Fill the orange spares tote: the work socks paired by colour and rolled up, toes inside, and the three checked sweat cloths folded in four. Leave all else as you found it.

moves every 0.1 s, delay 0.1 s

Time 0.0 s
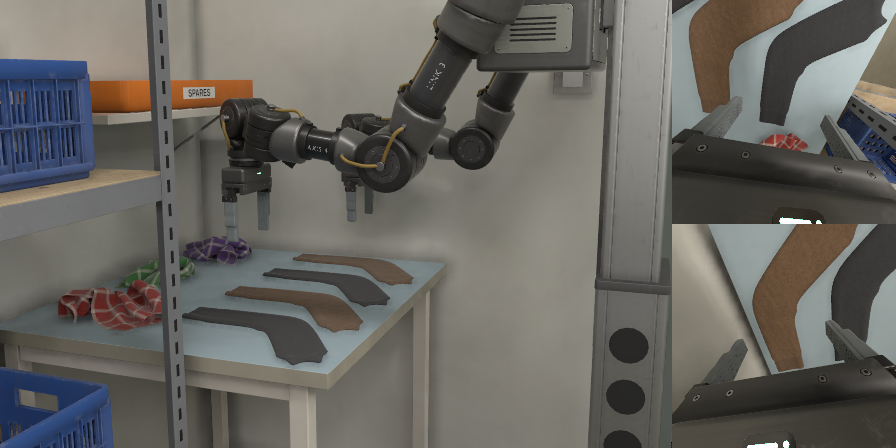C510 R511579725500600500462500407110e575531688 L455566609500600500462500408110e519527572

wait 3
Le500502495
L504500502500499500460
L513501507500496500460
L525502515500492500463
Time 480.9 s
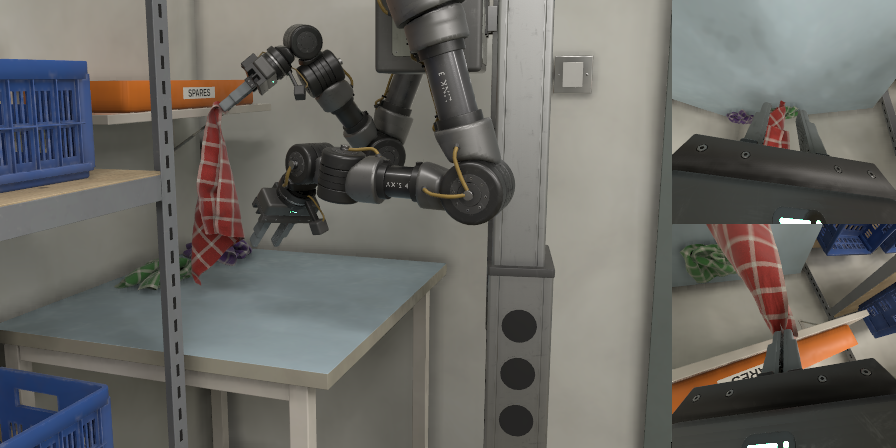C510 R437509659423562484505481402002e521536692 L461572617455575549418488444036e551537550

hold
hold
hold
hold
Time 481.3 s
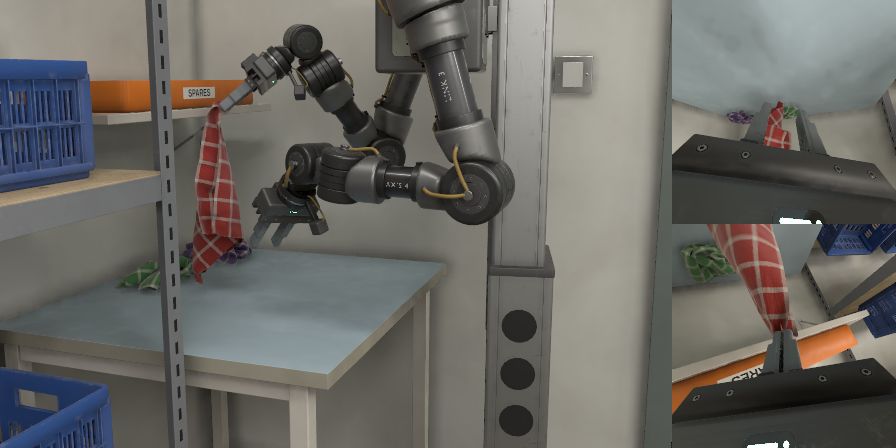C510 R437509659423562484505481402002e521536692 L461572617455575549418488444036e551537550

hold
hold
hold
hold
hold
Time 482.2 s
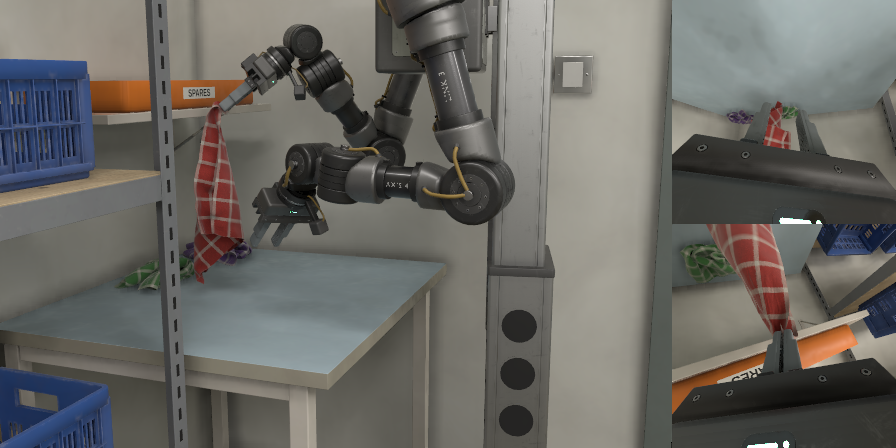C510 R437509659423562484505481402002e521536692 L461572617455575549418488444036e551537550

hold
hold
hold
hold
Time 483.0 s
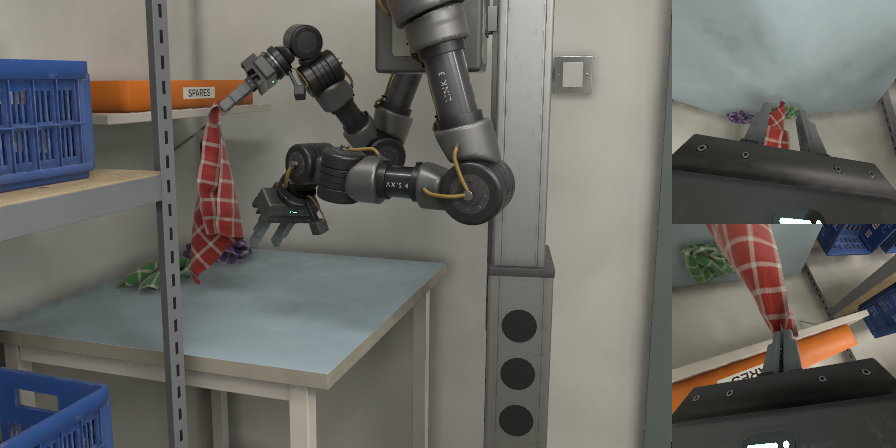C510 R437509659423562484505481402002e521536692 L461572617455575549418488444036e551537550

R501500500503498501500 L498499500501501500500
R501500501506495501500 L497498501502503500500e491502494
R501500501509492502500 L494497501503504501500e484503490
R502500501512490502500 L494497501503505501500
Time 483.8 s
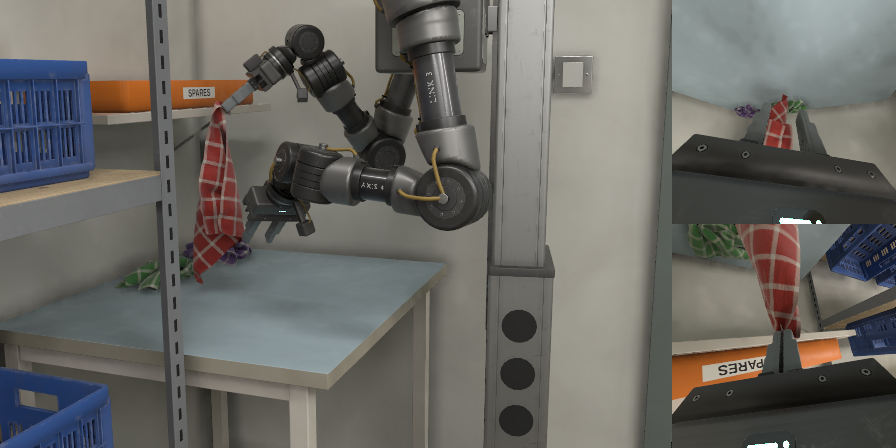C510 R438509660423562484525507404002e521536695 L457569617459570559413489453036e539539542

R502500501514489503500 L493496501504506501500
R502499501513489503500 L493495502504506501500
R502500501513489503500 L493495501503506501500
R502500501514489503500 L493495501503506501500
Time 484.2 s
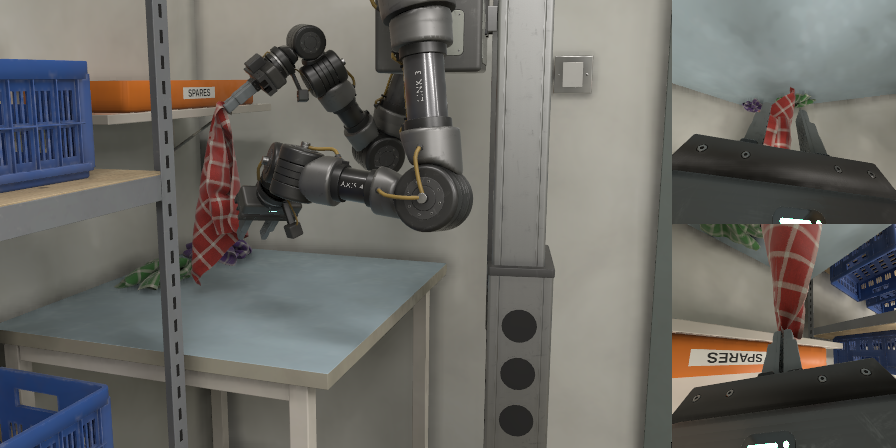C510 R439509660423562484539525411002e521536697 L454567618464566565409490460036e530539537

R502500501514489503500 L493496501503506501500
R502499502514490502500 L493496501504506501500
R502500501511491502500 L494496501503506501500
R502500501508493502500 L496497500502504501500
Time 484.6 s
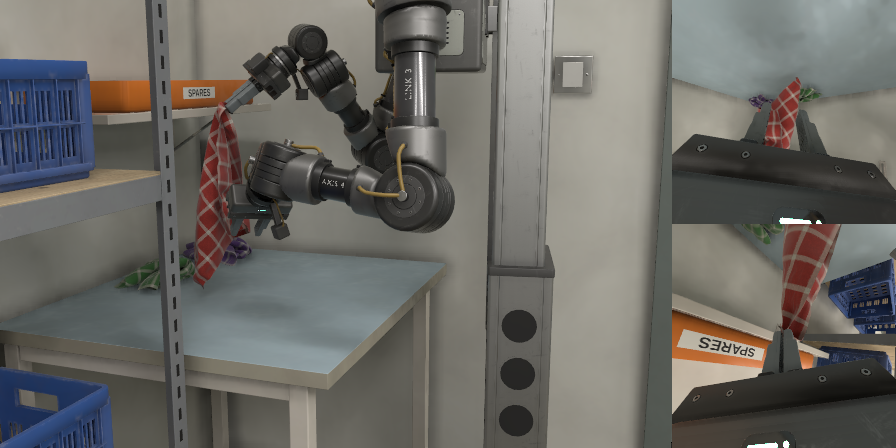C510 R440509660423562484549542424002e520535700 L452566618468563571406490466036e524538534

R501500500505496501500 L497498500502503501500
R501500500503498500500 L499499500
R500500500502499500500
hold
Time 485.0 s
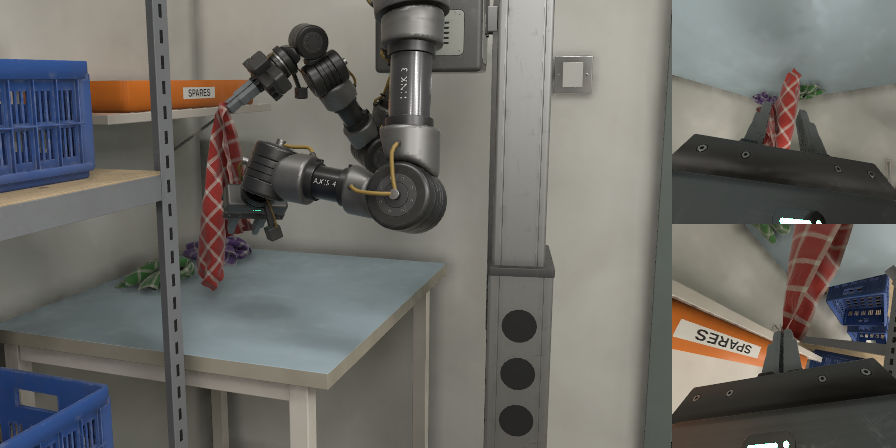C510 R440509660423562484552546428002e520535700 L451565618470562573406490469036e522538533

hold
hold
hold
hold
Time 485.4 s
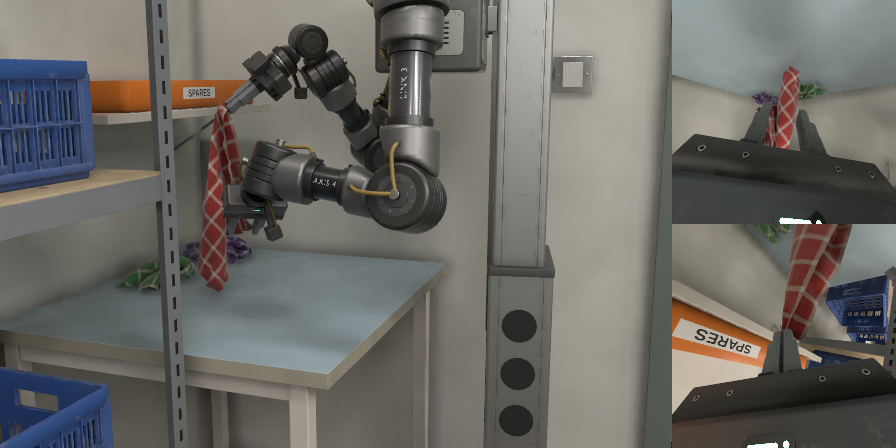C510 R440509660423562484552546428002e520535700 L451565618470562573406490469036e522538533

hold
hold
hold
hold
hold
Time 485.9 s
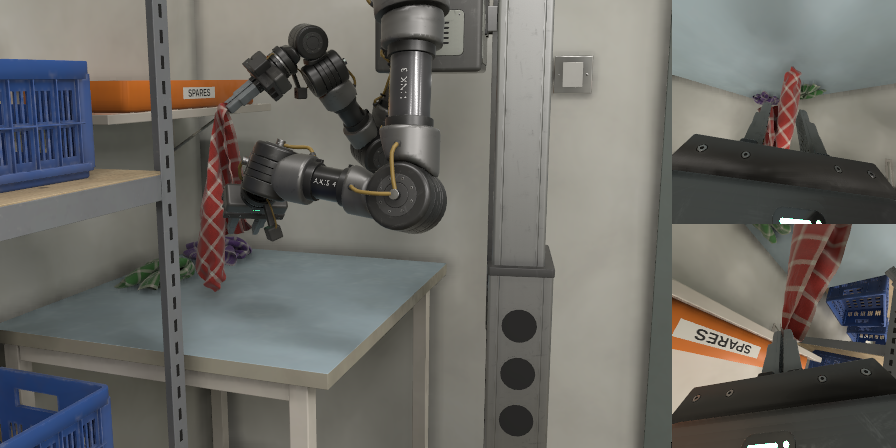C510 R440509660423562484552546428002e520535700 L451565618470562573406490469036e522538533

hold
hold
hold
hold
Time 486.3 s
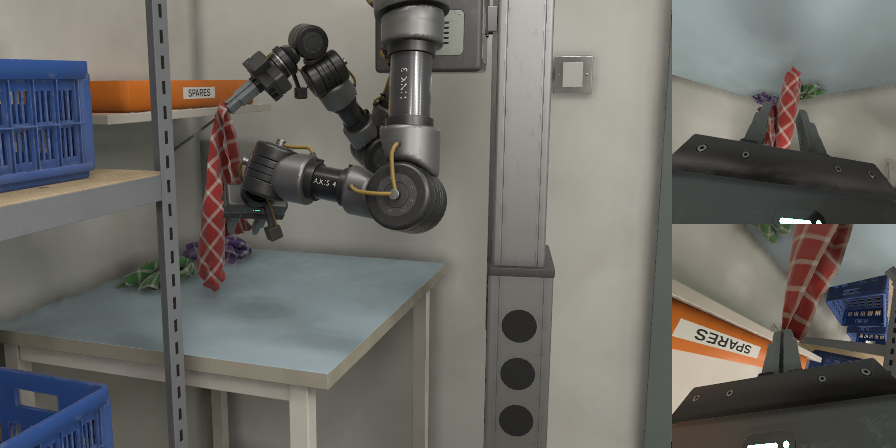C510 R440509660423562484552546428002e520535700 L451565618470562573406490469036e522538533

hold
hold
hold
hold
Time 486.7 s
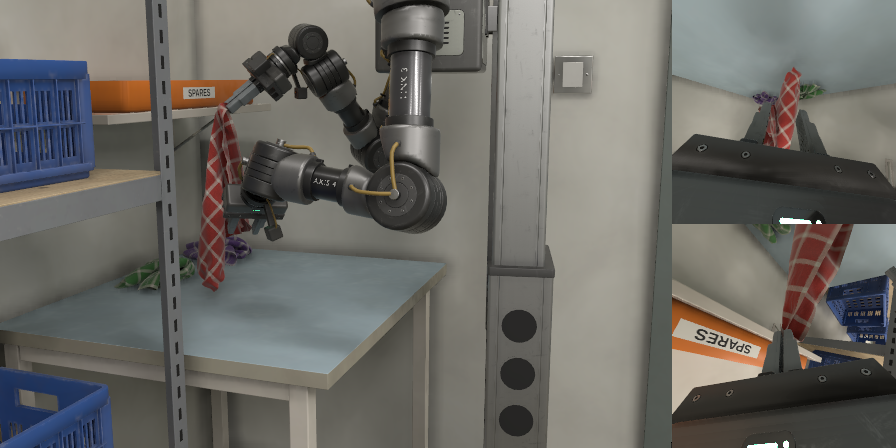C510 R440509660423562484552546428002e520535700 L451565618470562573406490469036e522538533

hold
hold
hold
hold
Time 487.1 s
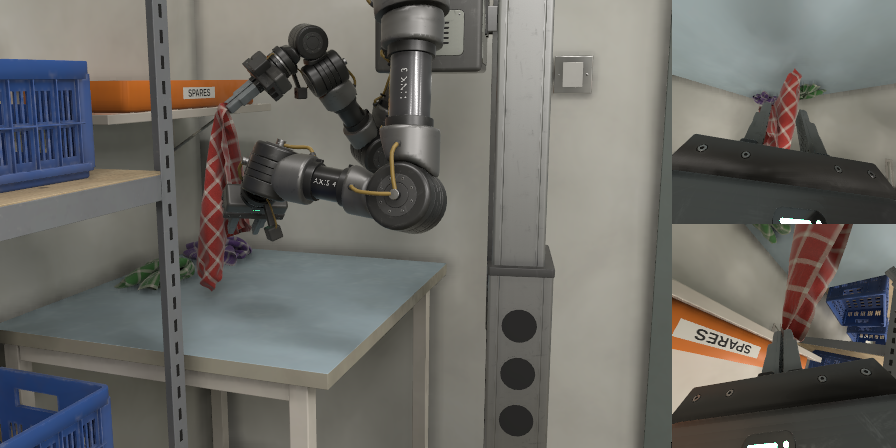C510 R440509660423562484552546428002e520535700 L451565618470562573406490469036e522538533

hold
hold
hold
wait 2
Le495498494
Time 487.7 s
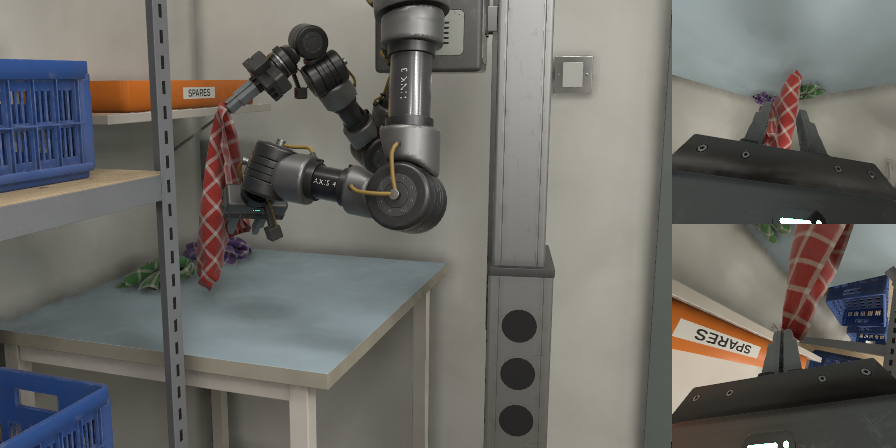C510 R440509660423562484552546428002e520535700 L451565618470562573406490469036e522538533

Le491496487
Le489494482
L504500502500498499500
L509500506501495498500
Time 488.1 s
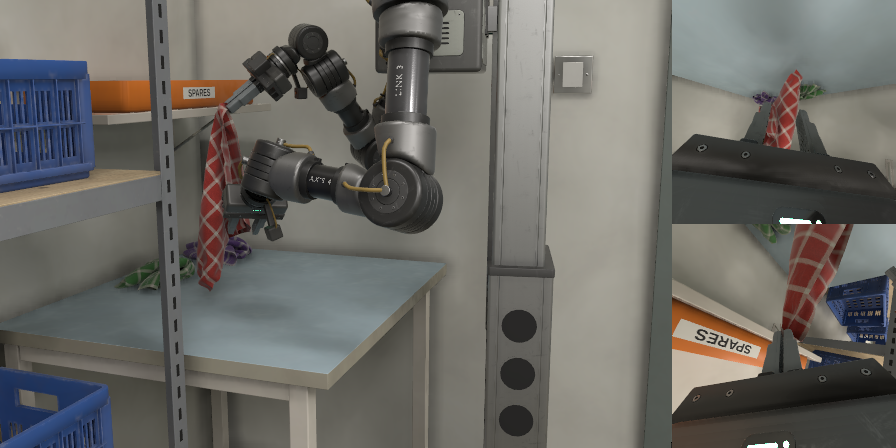C510 R440509660423562484552546428002e520535700 L451566618469562572406490468036e519536528

R501500501 L517501511502491497500
L522502514502487497500
L526502516502486497500
L526503517502485496500
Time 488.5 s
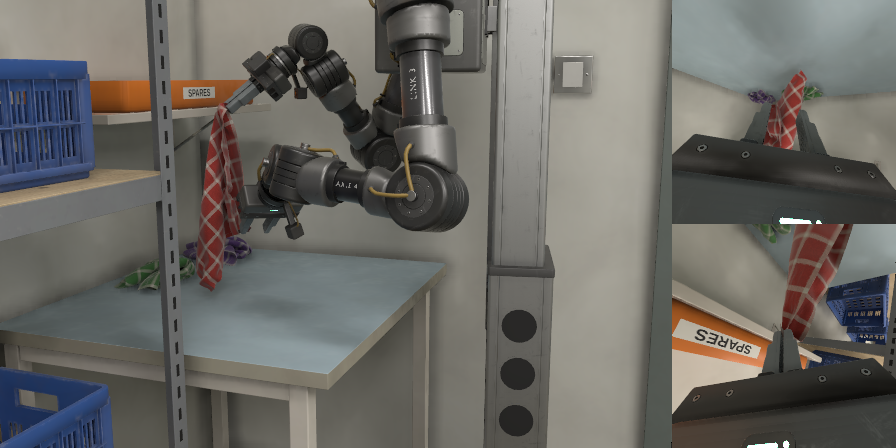C510 R440509661423562484552546428002e520535700 L457566623463561570410495456036e530538533

L523503517503486495500
L520503518504486494500
L517502519504487493500
L516502520505487493500
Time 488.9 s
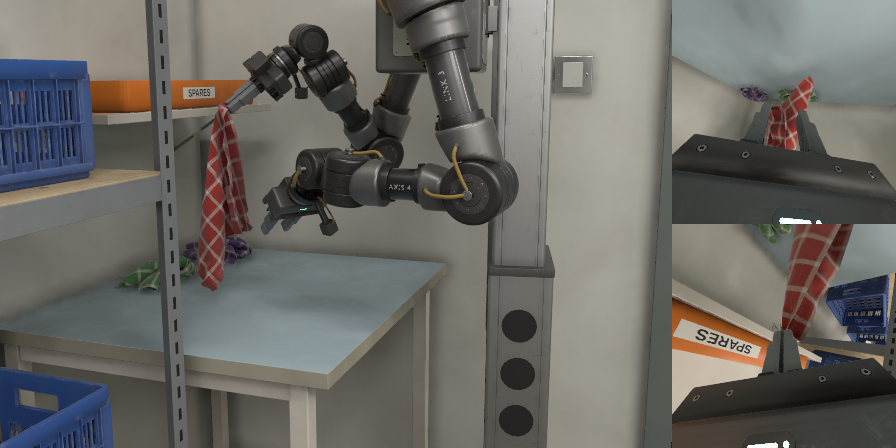C510 R440509661423562484552546428002e520535700 L467567630454562564421505439036e556536552

L514502517504489494500
L511502513503491496500
L507501508502494497500e514493515
L504501505e505497503
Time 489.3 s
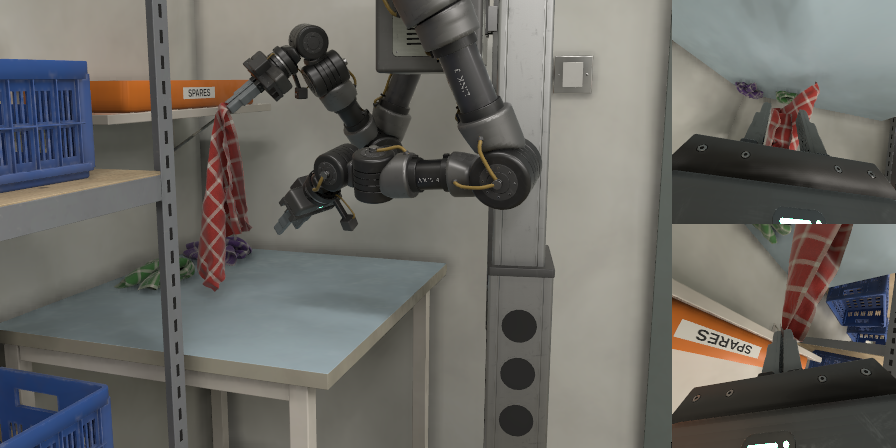C510 R440509661423562484552546428002e520535700 L472568636450562561430513430036e566531563

L502500502501499499500e500500498
L500500500e500500498
Le500500499
hold
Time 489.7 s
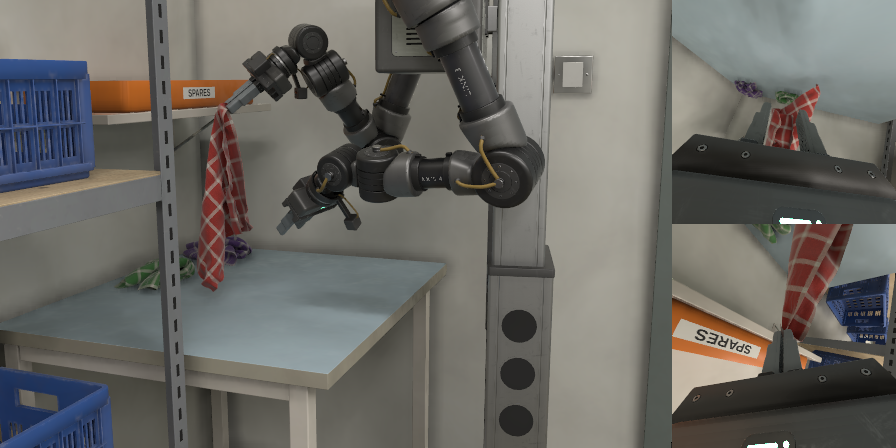C510 R440509661423562484552546428002e520535700 L472568636450562561431514429036e566531563

hold
hold
hold
hold
hold
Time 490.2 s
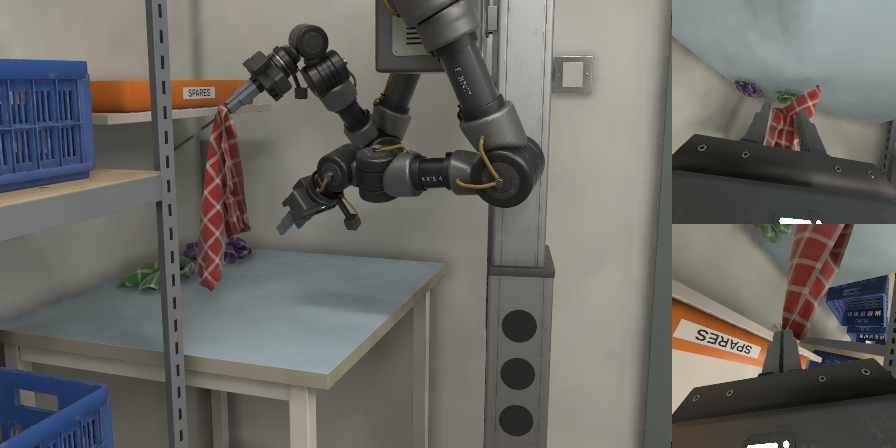C510 R440509661423562484552546428002e520535700 L472568637450562561431514429036e566531563

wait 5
L496499501500502502496
L490499502499506504500
L483499502499510506500
L478499501499513507500
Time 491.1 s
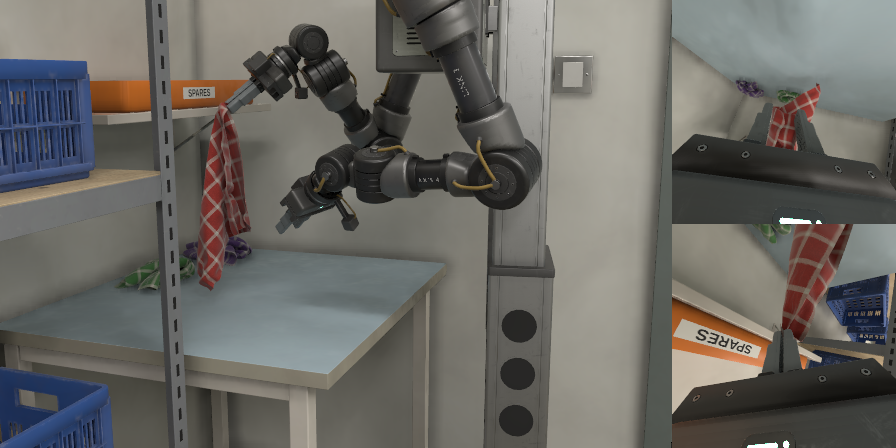C510 R440509661423562484552546428002e520535700 L470568637451561563427511433032e560534560

L476499501499514508500
L476499502499515508500
L479499505500515507500
L481499508501516507500
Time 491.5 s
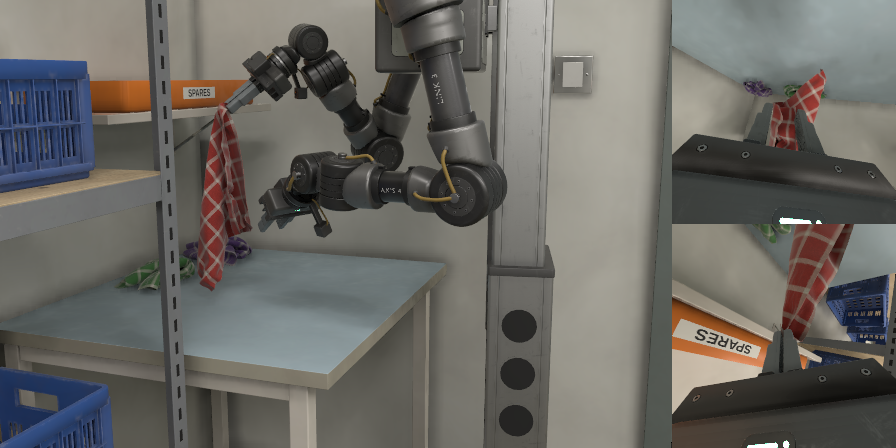C510 R440509660423562484552546428002e520535700 L461567638458557571415502448032e541539550

L483499510501516506500
L484500510502515506500
L487500509502513505500
L491500507501510503500
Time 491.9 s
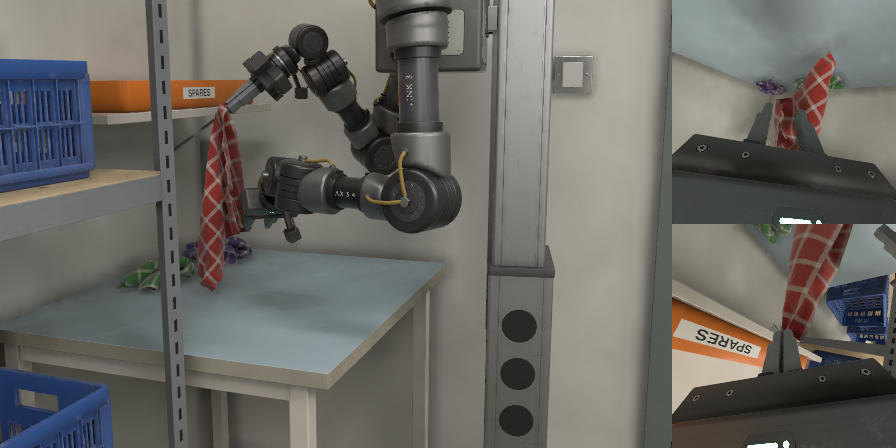C510 R440509661423562484552546428002e520535700 L454567642468552579406495466032e524541546

L495500504501507502500
L497500503
hold
hold
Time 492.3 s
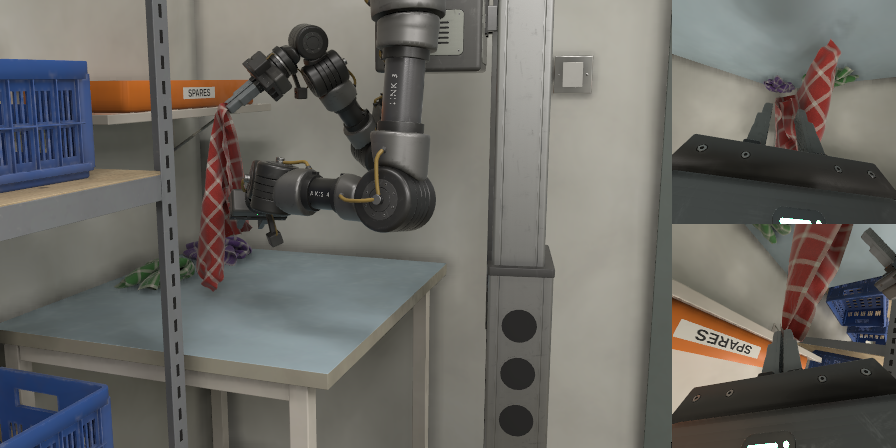C510 R440509661423562484552546428002e520535700 L452567643474550582404493474032e518540546

hold
L502500503
L503500506
L504500511
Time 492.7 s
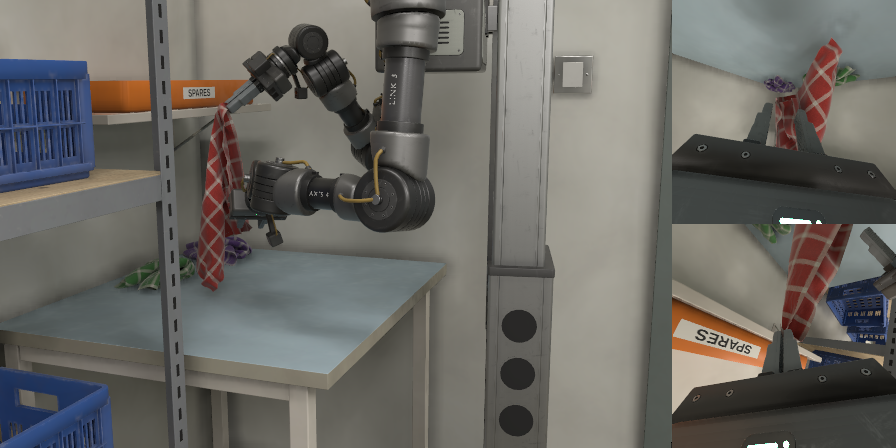C510 R440509661423562484552546428002e520535700 L452567644474550582404493474032e518540546

L504500514
L501500517
L498499517
L496499517
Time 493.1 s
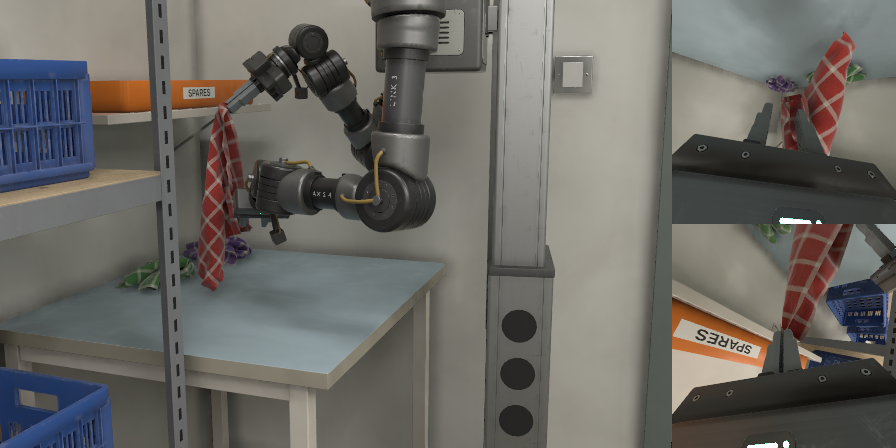C510 R440509661423562484552546428002e520535700 L453567650474550582404493474032e519541552

L496500517
L496501517
L497501516
L497501514
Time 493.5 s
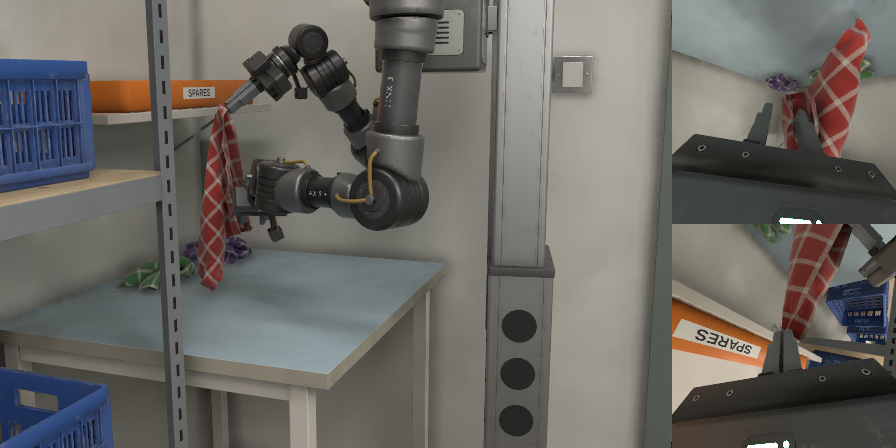C510 R440509661423562484552546428002e520535700 L451568657474550582404493474032e517541557

L498500511
L499500506
L499500503
hold
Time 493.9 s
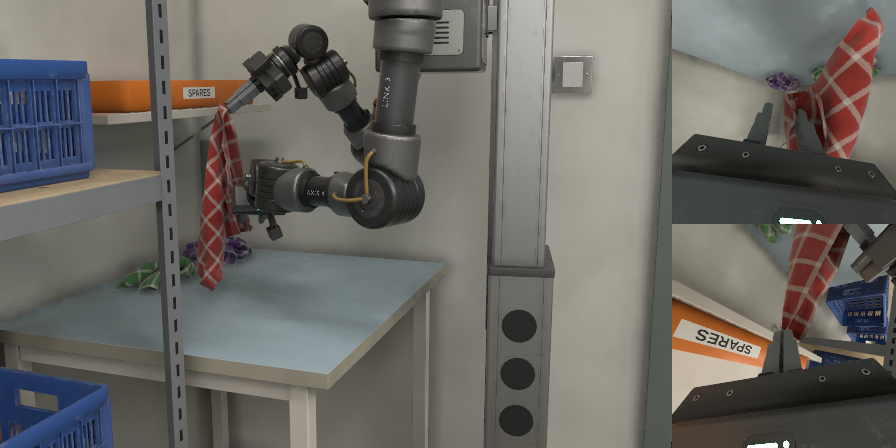C510 R440509661423562484552546428002e520535700 L450568660474550582404493474032e516541560

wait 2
L500500500500501500493
L499501500
hold
L498502500500500500493
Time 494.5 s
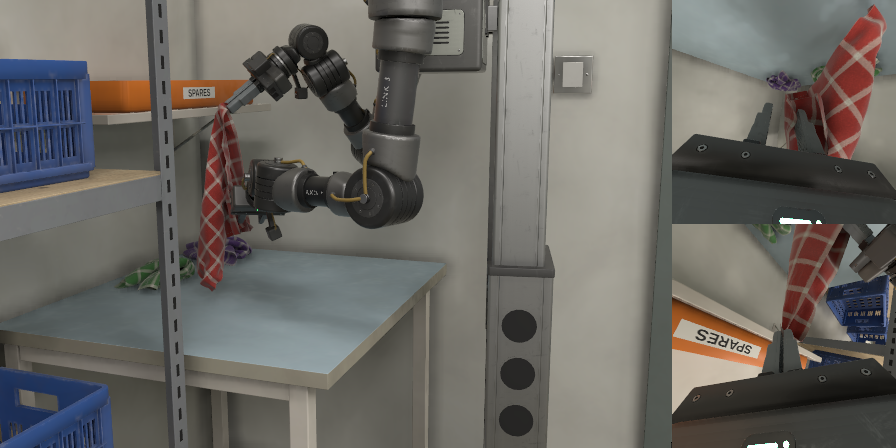C510 R440509661423562484552546428002e520535700 L450568660474550583404493474025e515541560

L498501499500500501493
L498501499500500501493
L499501499500500500493
L499502500500499500494
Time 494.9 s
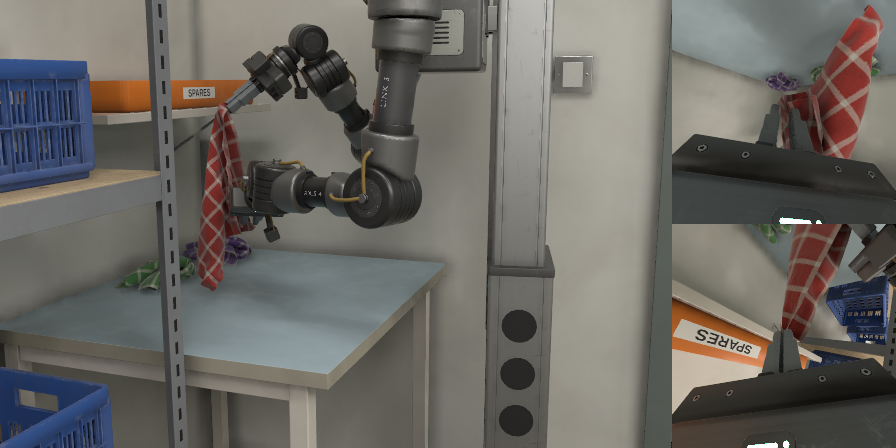C510 R440509661423562484552546428002e520535700 L450569660474550583404492474011e514541560

L499502500500499500496
L499501500500500500497
L499500500500500500497
hold
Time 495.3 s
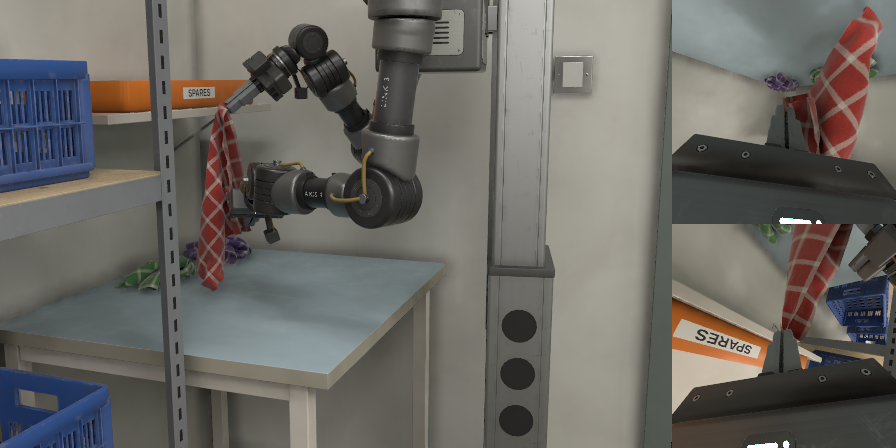C510 R440509661423562484552546428002e520535700 L449569660473550582404492474002e515541560

hold
hold
L501500500500500500504
hold
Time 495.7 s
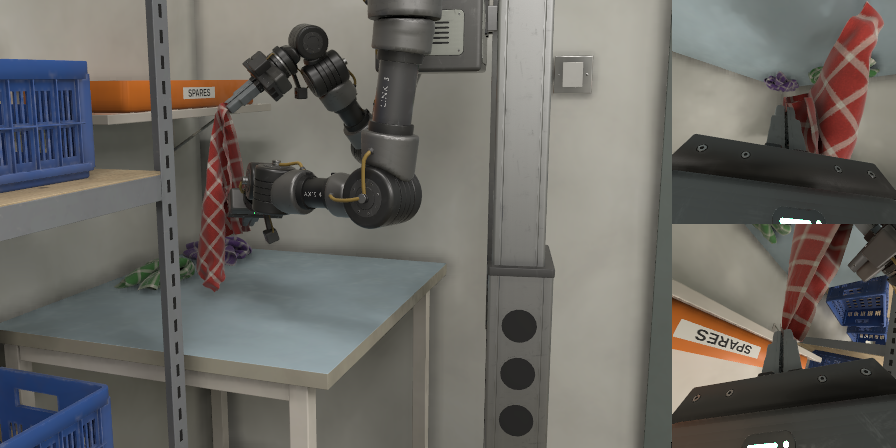C510 R440509661423562484552546428002e520535700 L449569660473550582404492474002e515541560

L500500500
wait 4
R500500500497502500500 L500499497498499501500
R500501500494505499500 L501499494497498502500
R500501500489509497500 L501498490495497505500
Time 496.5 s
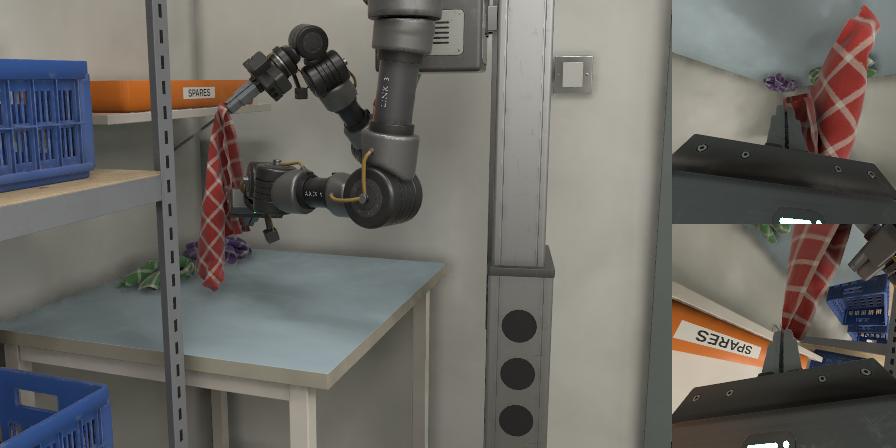C510 R440509661423562484550543425002e521535700 L449569659472551581404491473002e516541559

R500502500486511497500 L501498487494496506500
R500502499485512497500 L501497485493495507500
R500502499485512497500 L501496485493495507500
R500501500485513496500 L502497486492495507500
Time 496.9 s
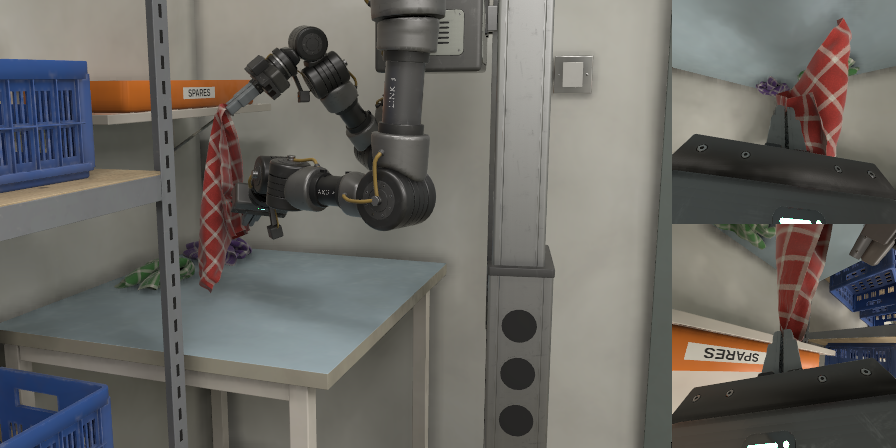C510 R440510660423562484540528413002e522536698 L449568654464555576407481469002e520541558

R500502501484513496500 L501497486493494507500
R500502501484513496500 L501497486493494507500
R500502500485512497500 L501496485493495507500
R500502500485513497500 L501496485493495508500
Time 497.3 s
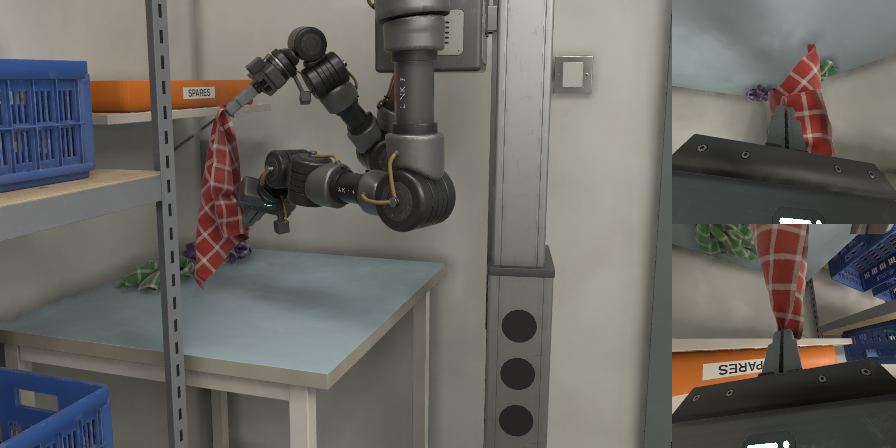C510 R440511661424563484523504403002e523537694 L450566648452558566412468465002e529541556

R499502500485513496500 L500496485493495507500
R498503500485513496500 L499495485493496505500
R498504499485513496500 L497492485493498503500
R497506499485513496500 L496492485494499501500
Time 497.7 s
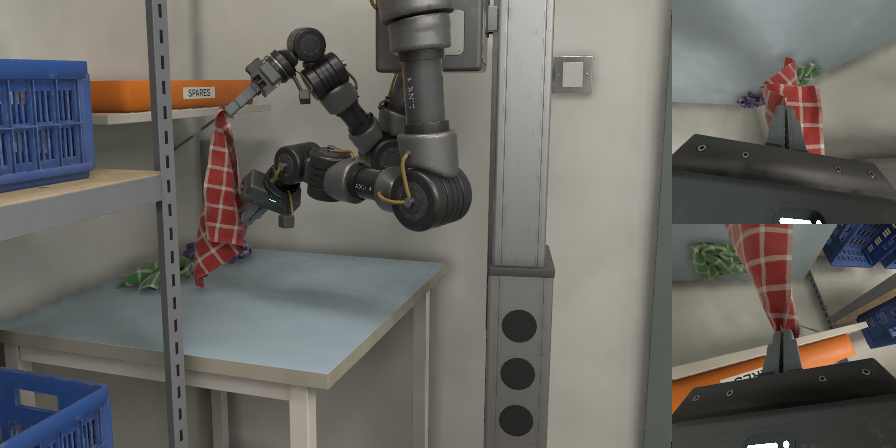C510 R439512661424564485505483402002e524537692 L449564642445560558416458464002e534541555

R497506499486513496500 L495491485495500500500
R497505499486514496500 L494490484495500500500e497501498
R498505499486514496500 L494490484494500500500e497501498
R498505499485514496500 L495490485494500501500
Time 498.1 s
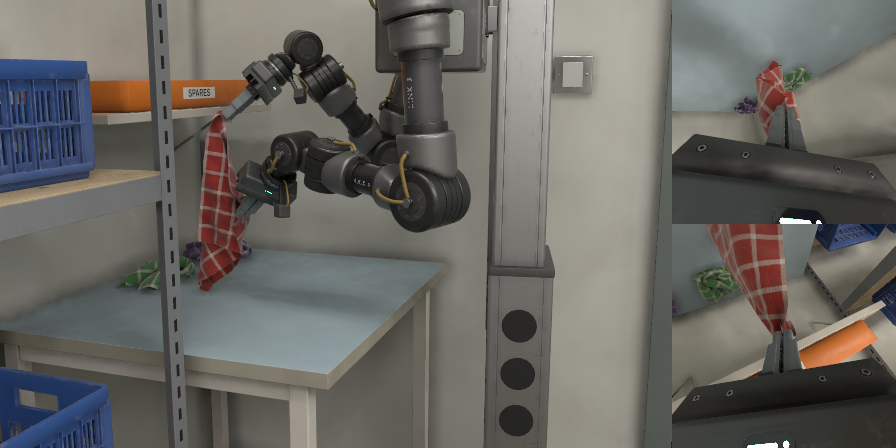C510 R438514660425565486486464408002e524537691 L447561636445564554416456467002e533541554

R498506499485513496500 L495490485494500501500
R497505499486513496500 L495490485495500500500
R497505498486514495500 L494490484495500500500
R497505499486514495500 L494490484494500500500
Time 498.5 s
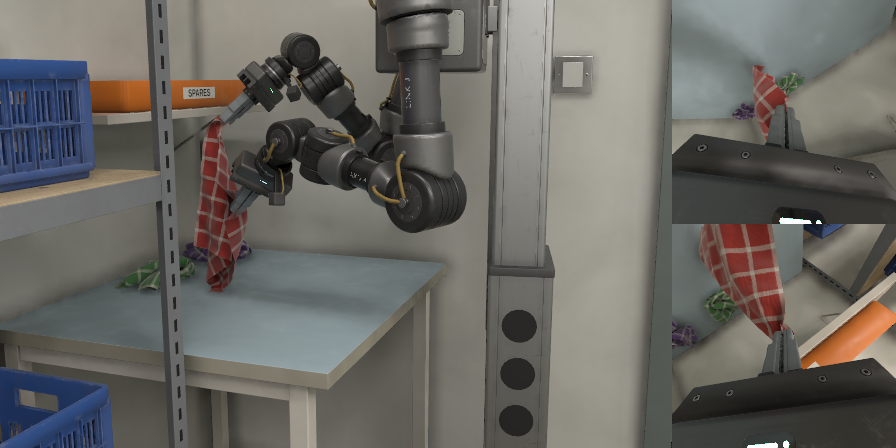C510 R437516660426566487470450419002e524537690 L446557631445567549417453470002e531541553

R497506499486514496500 L495490484494500500500
R497506499486514496500 L495490485494500499500
R497505499486514496500 L494490486495500499500
R496505498486514496500 L493490486495500498500e497501511
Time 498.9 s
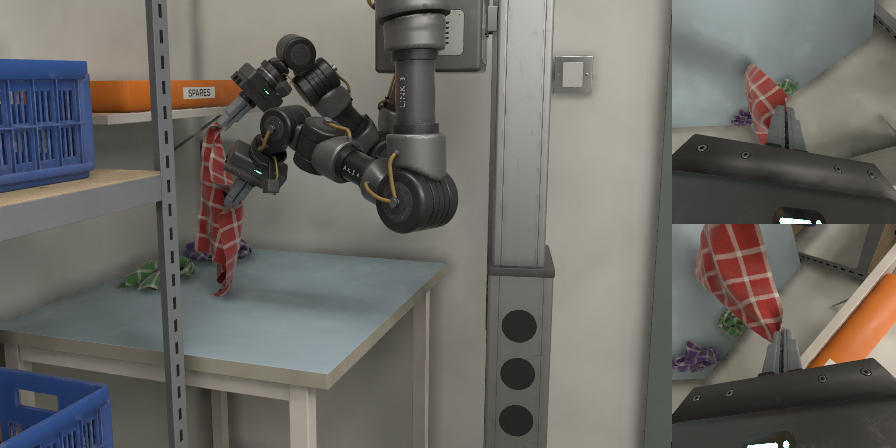C510 R436518659428568488453439437002e523537690 L444553625445571544416452474002e528541551

R495506498486514496500 L493491485495501497500e508501528
R495506499487514496500 L493490486494501496500e511500538
R496506499487514496500 L493490486494500496500e503499531
R496506499487515496500 L493491485494500496500e493499521
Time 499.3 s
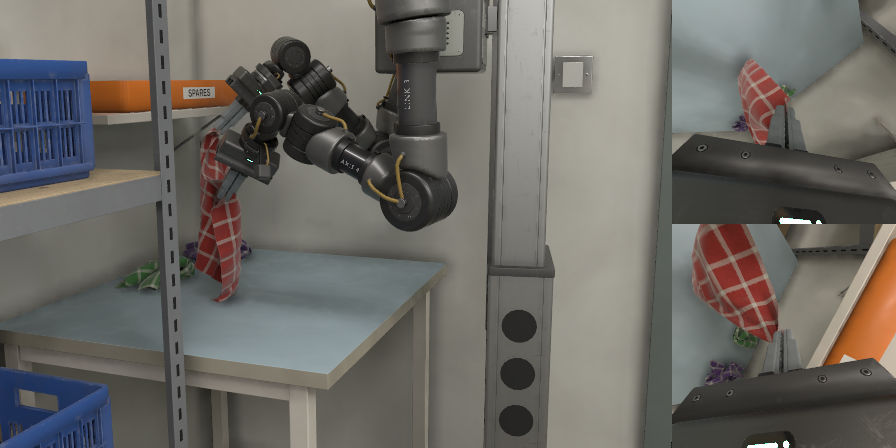C510 R434520659430570489439432460002e522537689 L441549619449576539414453478002e529541560

R495506497486515496500 L494491486495501496500e489499516
R495506498486515496500 L493490485495501496500e483500508
R495506498486514496500 L492489485494500496500e479500504
R495506498487514496500 L493490486494500496500e479499504
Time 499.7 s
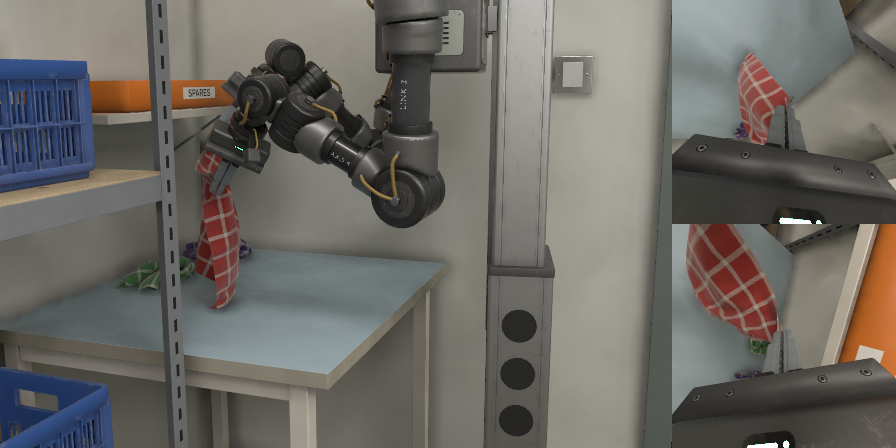C510 R432523658431572490429431486002e520536691 L438546614453582534412457482002e526541567

R495505498487515496500 L494490486494500496500e479499503
R495505499487515496500 L493490486495500497500e479499500
R495506498487515496500 L493490487495500498500
R495506498487515496500 L493490487495500500500
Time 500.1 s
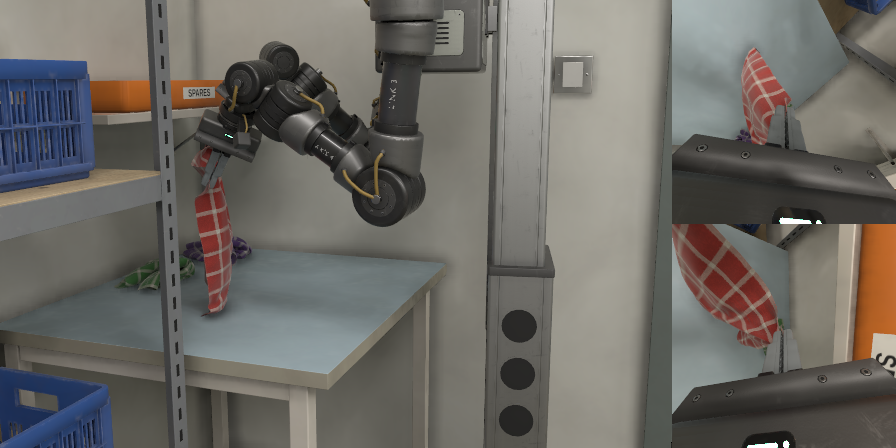C510 R430525657434574490425436516002e518536690 L435541608457586527410460486002e516541568

R495505498488515497500 L493491488495499502500
R495504498488516497500 L493492489496499504500
R495504498488516496500 L493492489496499505500
R494504499488516496500 L493491489496499505500
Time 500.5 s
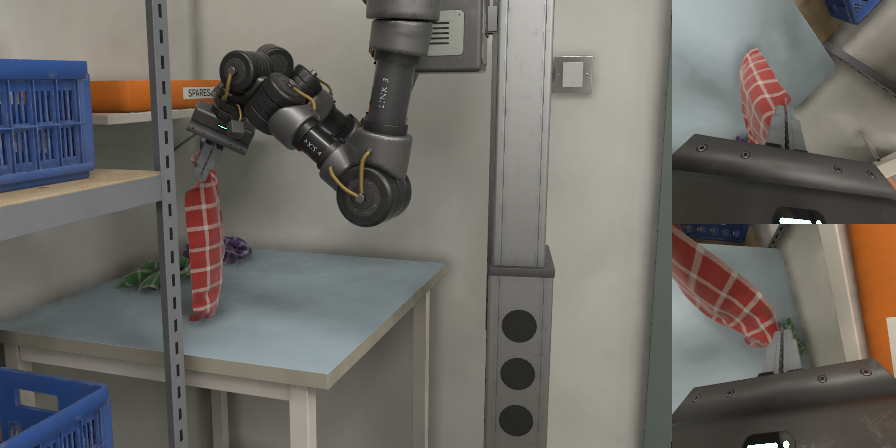C510 R428527657435576492429444542002e515534692 L433538603453586521412455487002e511540563

R494505498487516496500 L493491488495499504500
R494505498488516497500 L493492488495499504500
R495505498488516496500 L493492488496499504500
R495505498488515496500 L493491489496499504500
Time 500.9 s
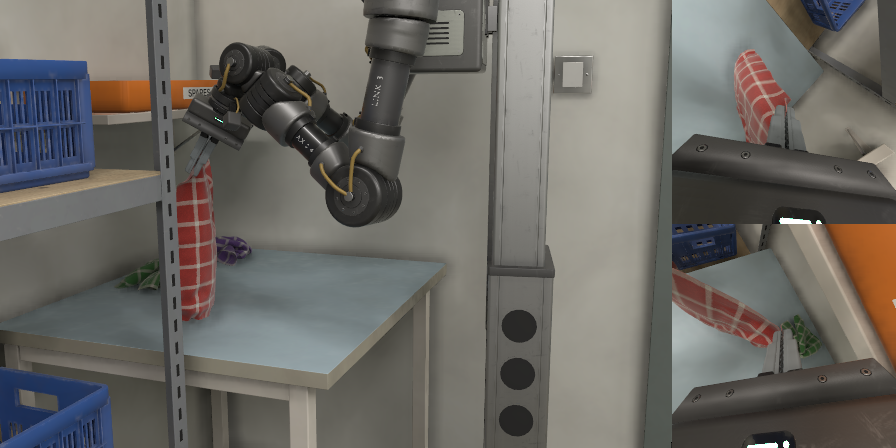C510 R425529656438578493438456565002e513533693 L430535598448584515415449489002e506540557

R495505498488515496500 L494491490496499504500
R496504498490513497500 L494493491496499503500
R496502499493510498500 L495495492497499503500
R498501499496506499500 L497497495
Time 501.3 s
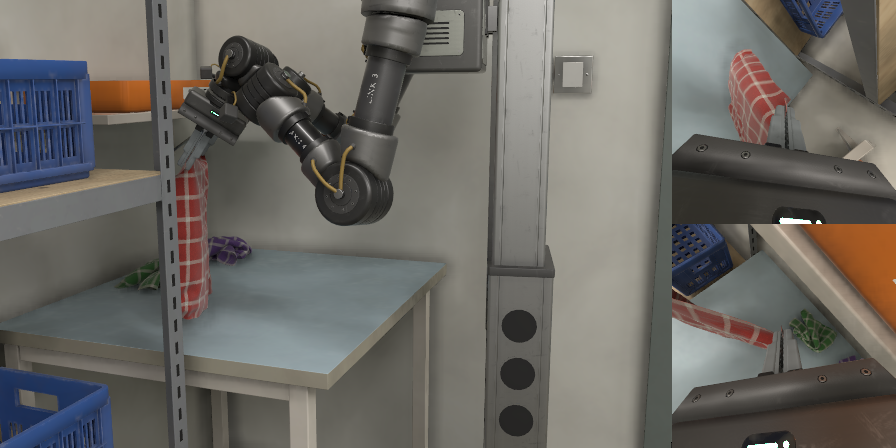C510 R424531655440580492449469580002e511532691 L427532595444582510417445490002e503539554

R499501500497504500500 L499498498499500501500
hold
hold
hold
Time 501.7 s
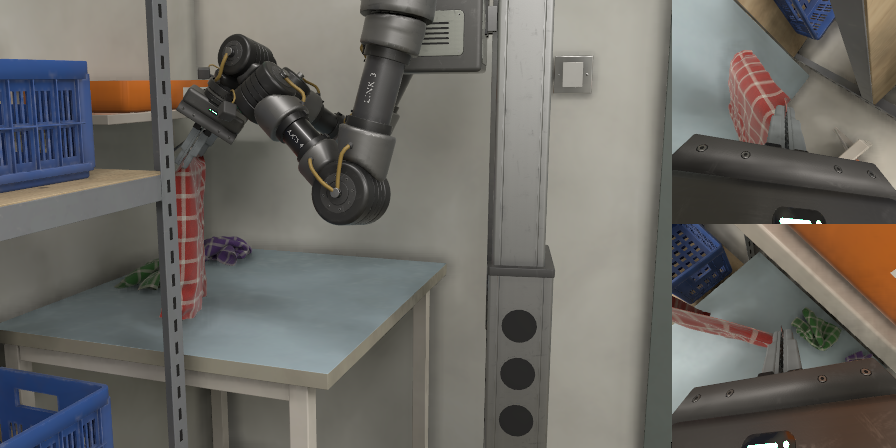C510 R423531655440579492452471583002e511532691 L427531594444582510418444491002e502539553

L500500499
hold
hold
hold
